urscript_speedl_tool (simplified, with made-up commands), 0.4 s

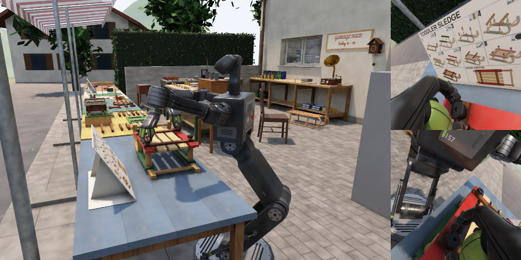R -123 412 1681, -1 100 0, 54 0 -84, 38, tips 15 20 124, 24 73 125, 6 74 126, -10 40 66, -21 39 60. L -254 411 1363, 0 100 1, 44 -1 90, 38, tips 15 -21 125, 23 -73 125, 7 -74 126, -10 -40 66, -22 -39 59. Base. Camera 592, 0 25 97, 100 0 0

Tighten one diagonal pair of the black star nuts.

right: speedl(in_tool([0.000, 0.001, 0.001, 0.00, 0.01, 0.04]), a=5)
right: rq_move(193)
right: set_thumb([0.000, 0.013, 0.000])
right: set_index([0.000, -0.014, 0.000])
right: set_middle([0.000, -0.013, 0.000])
right: set_ring([0.000, 0.000, 0.000])
right: set_little([0.000, 0.000, 0.000])
left: speedl(in_tool([0.000, -0.002, 0.002, 0.00, -0.01, 0.05]), a=5)
left: rq_move(183)
left: set_thumb([-0.002, 0.004, 0.001])
left: set_index([0.000, 0.012, 0.000])
left: set_middle([0.000, 0.012, 0.000])
left: set_ring([0.000, 0.000, 0.000])
left: set_little([0.000, 0.000, 0.000])
set_base([0.000, 0.000, 0.000])
